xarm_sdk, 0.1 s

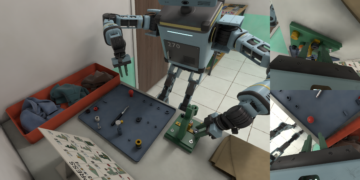R 500 -196 160, 0 12 -99, 84 -53 -6, 23. L 555 332 49, 12 -56 -82, 98 21 0, 40. Base. Camera 1079 383 701, -58 -50 -64, -62 78 -5
right.set_servo_cartesian([499.8, -195.8, 160.0, -176.3, -6.0, 57.4])
right.set_gripper_position(179)
left.set_servo_cartesian([555.3, 332.3, 48.6, -179.7, 35.1, 102.4])
left.set_gripper_position(306)
base.move(0.0, 0.0, 0.0)

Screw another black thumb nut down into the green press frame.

right.set_servo_cartesian([499.8, -195.8, 160.0, -176.2, -6.0, 57.4])
left.set_servo_cartesian([554.7, 332.8, 49.6, -179.6, 35.0, 102.2])
base.move(0.1, 0.0, 0.0)
